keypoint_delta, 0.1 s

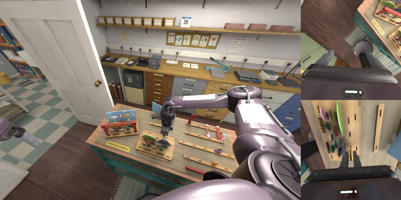R 103 652 377, 0 100 -1, 30 1 96, 13. L -449 346 139, 0 100 0, 93 0 37, 110. Base. Head -22 42. Camera 776, 0 67 75, 100 -1 0

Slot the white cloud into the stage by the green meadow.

R500497499499500500499500500 L500500500500500499500499499 B500500500
